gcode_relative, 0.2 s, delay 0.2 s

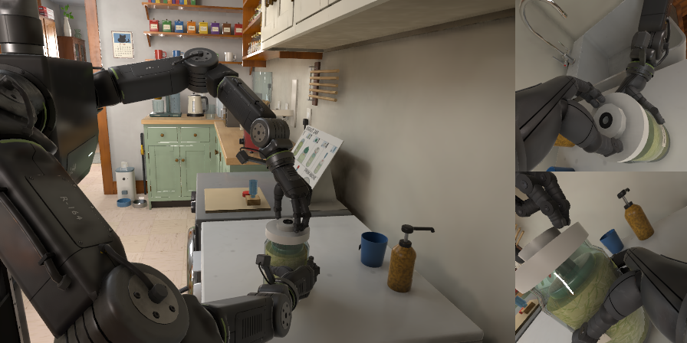R 532 -33 927, -2 98 -17, 100 2 0, 81, tips 13 -16 100, 18 93 103, 4 90 105, -10 89 102, -24 85 87. L 529 -25 1027, 0 1 -100, -37 93 1, 58, tips 13 -4 105, 20 -75 105, 6 -75 105, -9 -34 53, -19 -34 48. Base. Camera 315 -678 1324, 21 94 -26, 98 -21 2

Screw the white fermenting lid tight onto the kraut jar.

T1 G91 G1 X0.0 Y0.0 Z0.0 A0.0 B0.0 C0.0 S80.0
T2 G91 G1 X0.5 Y0.2 Z-0.1 A0.0 B-0.1 C5.7 S58.5
